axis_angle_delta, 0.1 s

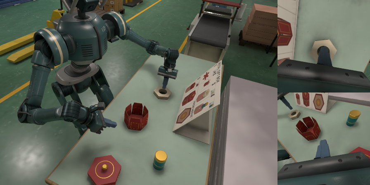R 477 -223 131, 38 68 -63, 87 -49 0, 0. L 461 240 79, 7 -21 -97, -95 -30 -1, 0. Base. Camera 864 -609 771, -44 63 -63, 78 62 8

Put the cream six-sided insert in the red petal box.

right position: 0.0 0.1 0.0; rotation: -0.63 0.76 -0.15 0.1
left position: -1.2 1.8 -0.6; rotation: 0.78 0.24 0.57 2.5; gripper: 0.0
base: 0.0 0.0 0.0
